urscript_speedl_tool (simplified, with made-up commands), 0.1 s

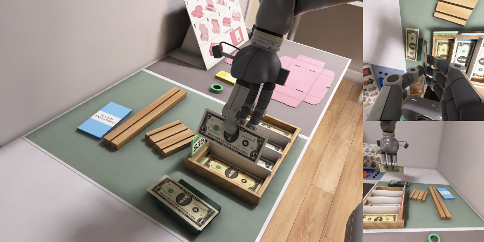R 154 419 547, -19 95 -26, 55 32 77, 0, tips 0 -10 175, 30 11 178, 0 12 178, -30 11 178. Camera 602, 6 60 79, 100 -10 0

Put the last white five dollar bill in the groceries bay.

speedl(in_tool([-0.025, 0.147, 0.121, -0.02, -0.04, -0.11]), a=5)
rq_move(255)
set_thumb([0.000, 0.000, 0.000])
set_index([0.000, 0.000, 0.000])
set_middle([0.000, 0.000, 0.000])
set_ring([0.000, 0.000, 0.000])
